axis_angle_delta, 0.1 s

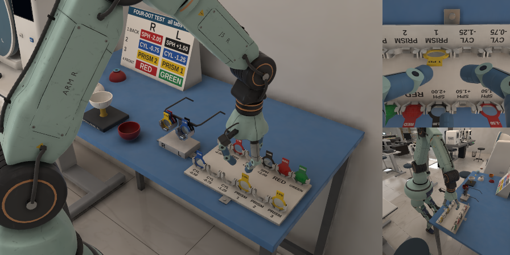R 391 -224 86, 0 1 -100, 64 77 1, 54, tips 0 -25 146, 22 13 146, -47 27 147. Base. Camera -292 -488 688, 70 42 -57, 50 -86 -2

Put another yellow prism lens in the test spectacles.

position: -0.4 -1.2 -1.5; rotation: -1.00 -0.05 0.01 0.4; gripper: 5.3; thumb: 0.0 0.0 0.1; index: 0.1 0.0 0.0; middle: 0.0 0.0 0.0
base: 0.0 0.0 0.0
